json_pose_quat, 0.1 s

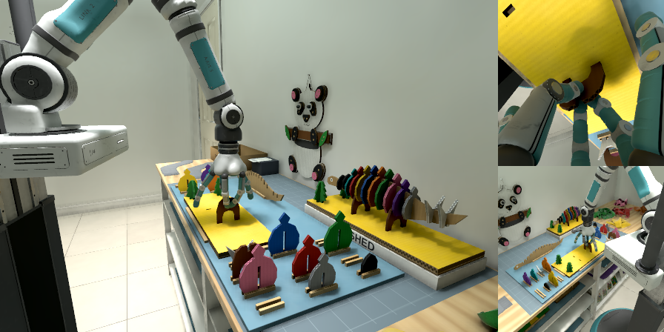R 466 92 85, -3 -4 -100, 35 -94 3, 2, tips 0 -9 147, 89 -29 145, 5 8 146, -6 7 147, -90 -29 145. Base. Camera 434 -670 371, 12 97 -22, 99 -13 -1
{"arm": {"position": [0.466, 0.092, 0.085], "rotation": [0.016, 0.984, 0.179, -0.017], "gripper": 0.002, "thumb": [0.000, -0.009, 0.147], "index": [0.089, -0.029, 0.145], "middle": [0.005, 0.008, 0.146], "ring": [-0.006, 0.007, 0.147], "little": [-0.090, -0.029, 0.145]}, "base": [0.000, 0.000, 0.000]}

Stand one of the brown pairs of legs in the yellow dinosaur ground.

{"arm": {"position": [0.467, 0.090, 0.081], "rotation": [0.002, 0.987, 0.162, -0.020], "gripper": 0.010, "thumb": [0.000, 0.014, 0.130], "middle": [-0.007, -0.009, 0.132], "ring": [0.008, -0.011, 0.132], "little": [-0.089, -0.029, 0.145]}}
